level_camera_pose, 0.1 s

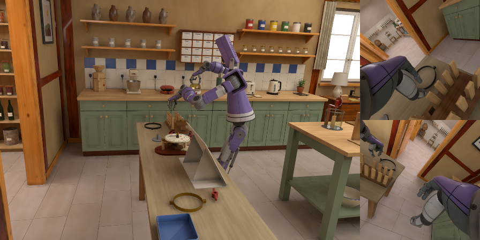R 180 406 2837, 0 100 0, -99 0 -10, 56, tips 15 11 125, 24 82 125, 6 82 125, -10 40 66. L -49 594 2468, -6 100 1, 99 6 -16, 10, tips 15 -29 125, 15 -65 126, 7 -44 74, -10 -40 66. Base. Camera 779, 1 27 96, 100 -5 0
R545601959500600500401500490056t500500500i500500500m500500500r500500500 L488649867494600501599506484010t500500500i500500500m500500500r500500500 B500500500

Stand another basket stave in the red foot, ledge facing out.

Rt500500499 L486651871494600500600506501010r500500499
